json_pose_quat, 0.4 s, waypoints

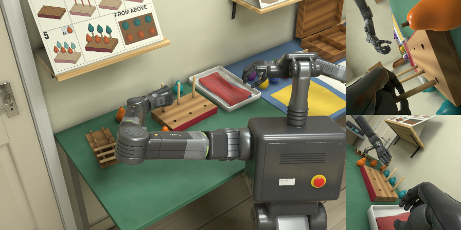R 542 55 127, 6 49 -87, 10 86 50, 26, tips 15 26 125, 21 67 126, 4 68 125, -12 68 122, -27 69 109. L 480 431 117, 95 2 -30, -2 100 -1, 2, tips 18 -34 106, 18 -57 108, 7 -44 67, -10 -41 60, -21 -40 55. Base. Camera -870 431 1083, 78 -2 -62, -3 -100 0
{"right": {"position": [0.542, 0.055, 0.127], "rotation": [0.014, 0.057, 0.965, 0.256], "gripper": 0.026, "thumb": [0.015, 0.026, 0.125], "index": [0.021, 0.067, 0.126], "middle": [0.004, 0.068, 0.125], "ring": [-0.012, 0.068, 0.122], "little": [-0.027, 0.069, 0.109]}, "left": {"position": [0.480, 0.431, 0.117], "rotation": [0.592, -0.014, 0.806, 0.001], "gripper": 0.002, "thumb": [0.018, -0.034, 0.106], "index": [0.018, -0.057, 0.108], "middle": [0.007, -0.044, 0.067], "ring": [-0.010, -0.041, 0.060], "little": [-0.021, -0.040, 0.055]}, "base": [0.000, 0.000, 0.000]}

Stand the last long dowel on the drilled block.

{"right": {"gripper": 0.027, "index": [0.021, 0.068, 0.126], "middle": [0.004, 0.067, 0.125]}, "left": {"position": [0.480, 0.430, 0.115], "gripper": 0.000, "thumb": [0.018, -0.035, 0.106], "index": [0.018, -0.054, 0.106], "little": [-0.021, -0.040, 0.054]}}
